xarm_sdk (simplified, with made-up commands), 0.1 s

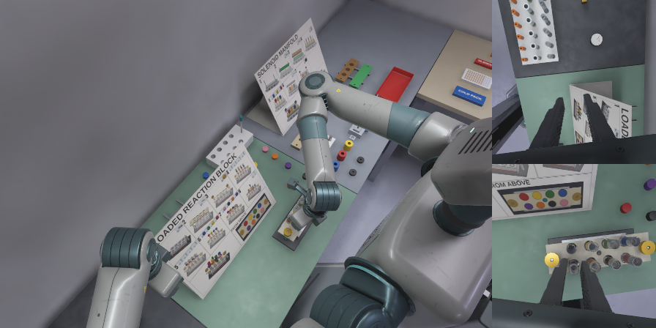R 317 13 111, 17 -2 -99, -11 -99 0, 24. L 406 427 322, 0 -1 -100, 98 19 0, 36. Base. Camera 153 405 1095, 38 -37 -85, -71 -70 -1
right.set_servo_cartesian([316.5, 12.9, 111.2, 179.8, -9.8, -6.5])
right.set_gripper_position(159)
left.set_servo_cartesian([405.8, 427.1, 322.1, -179.9, 0.4, 101.2])
left.set_gripper_position(236)
base.move(0.0, 0.0, 0.0)

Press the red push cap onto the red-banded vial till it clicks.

right.set_servo_cartesian([319.6, 8.9, 167.5, 180.0, -9.5, -7.3])
left.set_servo_cartesian([405.7, 427.4, 322.1, -179.9, 0.4, 101.2])
base.move(0.1, 0.0, 0.0)
